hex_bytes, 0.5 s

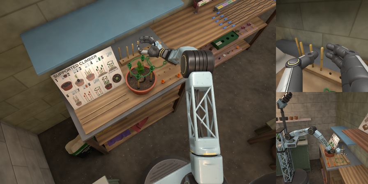R -14 1040 889, -78 20 60, 61 1 79, 22, tips 0 -24 176, 30 21 178, 0 21 178, -30 122 159. Base. Camera 2051, -3 90 43, 100 3 0

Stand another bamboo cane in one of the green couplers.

8027FF89C800800800DBF800800800800800800800800800800800800800800800
